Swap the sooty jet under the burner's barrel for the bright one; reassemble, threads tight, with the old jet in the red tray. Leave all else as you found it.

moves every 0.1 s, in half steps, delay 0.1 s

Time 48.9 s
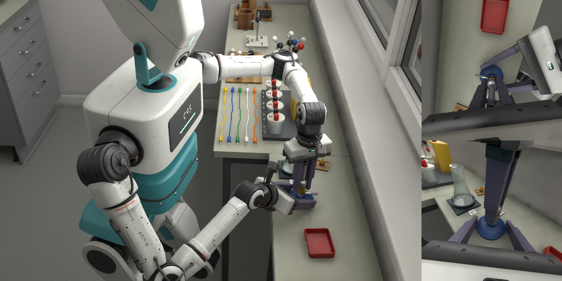C536 R566735500566553554564500423082e468721415 L564726498500600500405500468026e554661573

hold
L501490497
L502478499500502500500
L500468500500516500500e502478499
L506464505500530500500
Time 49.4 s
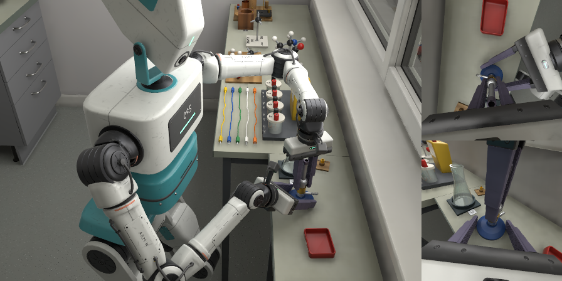C536 R566735500566553554564500423082e469721415 L564722498500600500404500474028e554658573

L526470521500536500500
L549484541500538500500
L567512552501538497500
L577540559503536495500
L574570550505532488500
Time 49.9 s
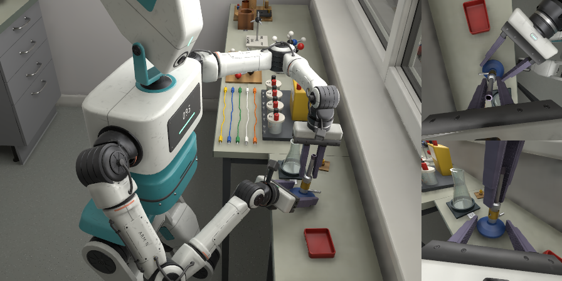C536 R567732501567549555564499423083e469721415 L570719507492600499401493513027e552658578

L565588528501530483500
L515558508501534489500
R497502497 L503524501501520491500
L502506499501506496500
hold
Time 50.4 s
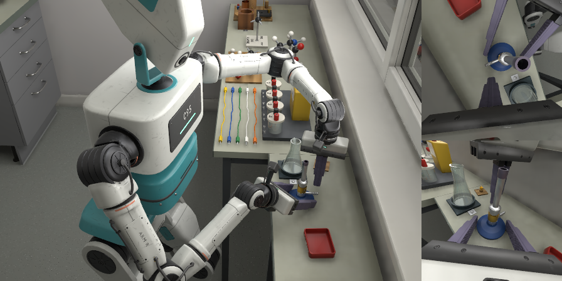C536 R566735500566552554564500423082e469721415 L579732510500600500406500533000e551662580

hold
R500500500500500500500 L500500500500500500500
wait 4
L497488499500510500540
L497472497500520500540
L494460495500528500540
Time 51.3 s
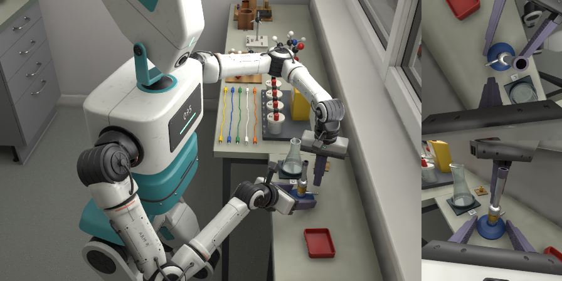C536 R566735500566552554564500423082e469721415 L578730510500600500408500538000e551661580

L491458492500534500540
L488462489500536500521
L483468486500536500500
L478476482500534500500
L475484481503532501500
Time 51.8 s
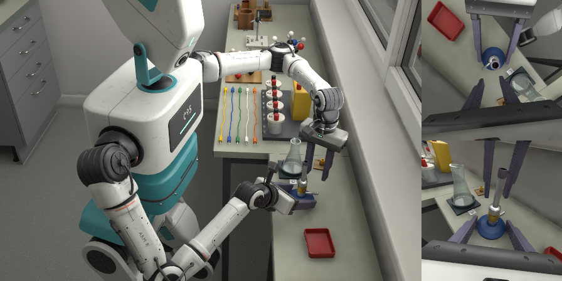C536 R566735500566552554564500423082e469721415 L576721508500600500422500563044e552658579

L477492480501526502500
L478496482500520500500
L476500483500514500500
L475502481500510500500
L475504481500506500500
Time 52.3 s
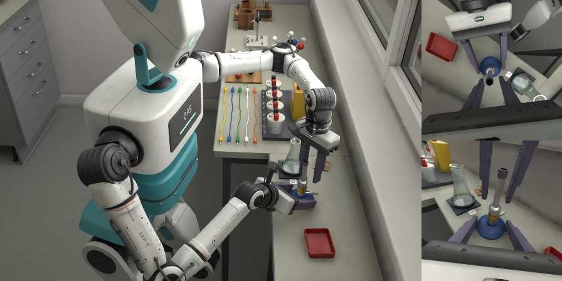C536 R566735500566552554564500423082e469721415 L568718502500600500440500580044e553657575

L478506482500504500492
L486516490
L497524497500508500500
L500518500498536501500
L500508500500564500500
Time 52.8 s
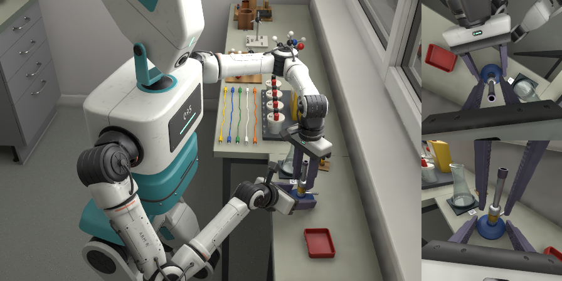C536 R566735500566552554564500423082e469721415 L564722499500600500447500585041e554659573

L500504500500576500500
L500504500501580502500
L501504502501580502500
L500504500500574500500
L500502500500546500500
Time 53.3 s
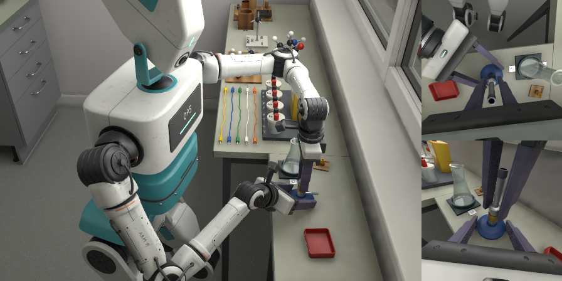C536 R566735500566552554564500423082e469721415 L564723499500600500518500598036e554659573

hold
hold
hold
hold
L500512500
L501524497499500498500e500502500
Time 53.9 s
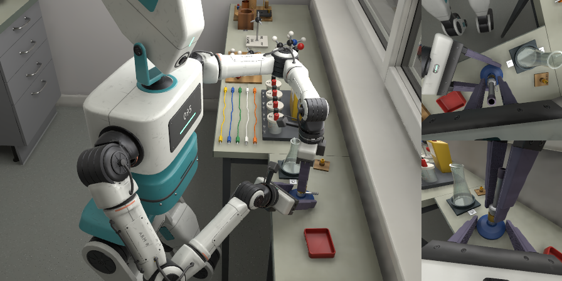C536 R566735500566552554564500423082e469721415 L565724499500600500531500595036e554660573

L501520497
L500506500
hold
hold
L500500500500500500464
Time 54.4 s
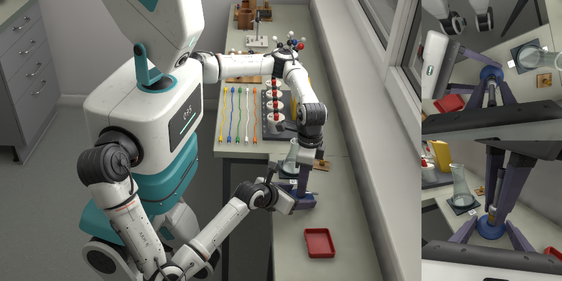C536 R566735500566552554564500423082e469721415 L565727499500600500531500595036e554660573

hold
hold
hold
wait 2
L500500500500494500500
L500500500500456500500
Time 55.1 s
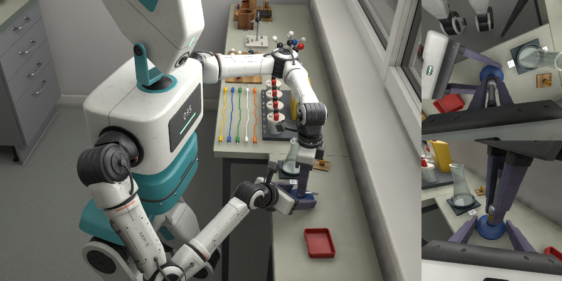C536 R566735500566552554564500423082e469721415 L565727499500600500530500595026e554660573

L500500500500416500500
L502500499500400500500
L502500499500398500500
L502500499500398500500
L502500499500398500500
